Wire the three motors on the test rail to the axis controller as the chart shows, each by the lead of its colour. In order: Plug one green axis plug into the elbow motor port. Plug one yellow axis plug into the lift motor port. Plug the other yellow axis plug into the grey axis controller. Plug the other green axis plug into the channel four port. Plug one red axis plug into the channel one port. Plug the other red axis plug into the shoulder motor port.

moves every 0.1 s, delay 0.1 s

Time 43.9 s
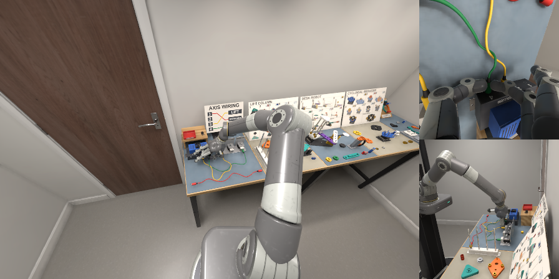C545 R495697400457590491413456479005t500484658i530595676m500512660r470598675e561572339

R499499509
hold
hold
R500499504500500500500t500512493i500499500m500480487
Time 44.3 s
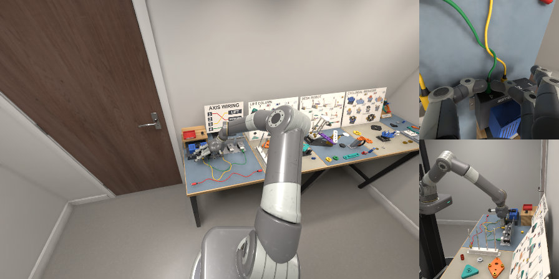C545 R495697401457590492413456479005t500484658i530595676m500512660r470598675e561572340

R500500501t500505497m500491495
R500500500t500499500i500501500m500500501
Rt500498500i500501500m500502500
Rt500497500m500503500
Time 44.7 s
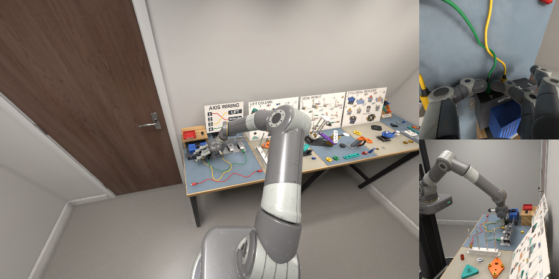C545 R495697400457590492413456479007t500483658i530595676m500513661r470598675e561572339

Rt500496500m500504500
R500498500t500496500m500503500
R501494499500500499500t500498500
R501489496501498497500i500513493m500502500r500512493
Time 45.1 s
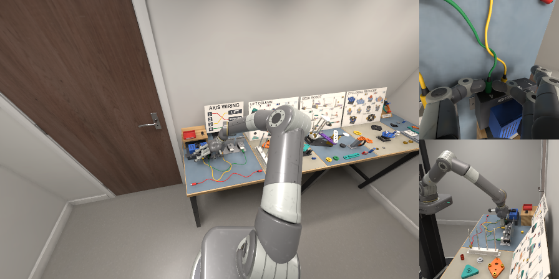C545 R495696400457590491412456479014t500479658i530596676m500517661r470598675e561571338

R500485491501495495500i500517491r500519488
R496484484502489494500i500517490r500519487
R493486478503482493500i500516489r500513490
R489491472503476493500i500512490r500509492
